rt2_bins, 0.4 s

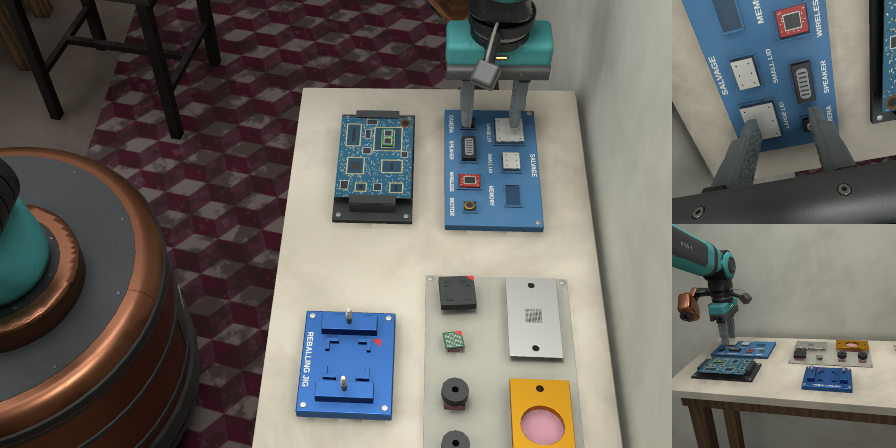R 733 293 44, 0 0 -100, -90 -43 0, 44. Camera 990 -457 799, -34 54 -77, 87 49 -5

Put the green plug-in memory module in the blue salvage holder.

0 74 90 132 128 128 128 209
